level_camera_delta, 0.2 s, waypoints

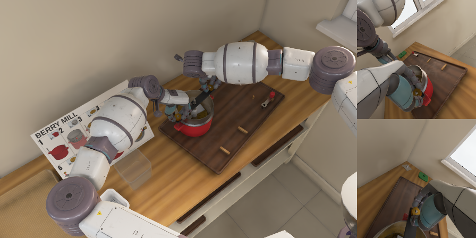R 119 967 843, 1 100 0, 78 0 63, 23, tips 21 36 153, 34 79 154, 9 79 155. L -22 967 685, 0 100 0, -88 0 -48, 22, tips 22 -36 153, 34 -77 154, 9 -80 155. Base. Camera 1146, -2 82 57, 100 2 0

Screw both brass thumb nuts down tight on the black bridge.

R500500500500497500497t501501500i500499500m500498500 L500499502500496500486t500498499i499501500m500502499 B500500500
